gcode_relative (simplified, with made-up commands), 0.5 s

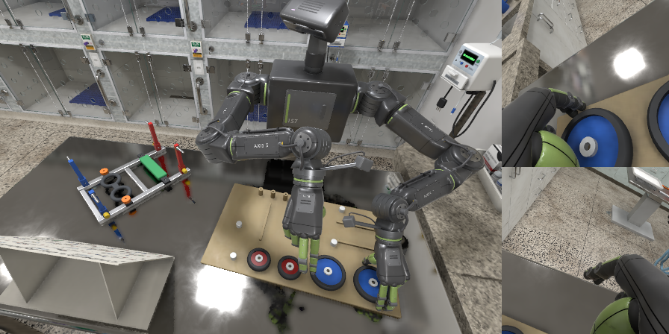R 590 16 217, 3 19 -98, 99 -16 0, 96, tips 15 -12 123, 23 103 125, 6 106 125, -10 40 66, -21 39 60. L 565 212 24, 0 1 -100, -98 -19 0, 96, tips 16 13 123, 23 -106 124, 6 -106 126, -10 -40 66, -22 -39 60. Base. Camera 898 -79 725, -72 -11 -69, -15 99 1

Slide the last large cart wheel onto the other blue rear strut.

T2 G91 G1 X0.3 Y0.3 Z0.2 A-0.5 B-0.2 C-0.5 S82.0
T2 M100 (thumb) -0.2 -5.9 1.5
T2 M100 (index) 0.3 5.0 2.0
T2 M100 (middle) 0.0 7.1 0.0
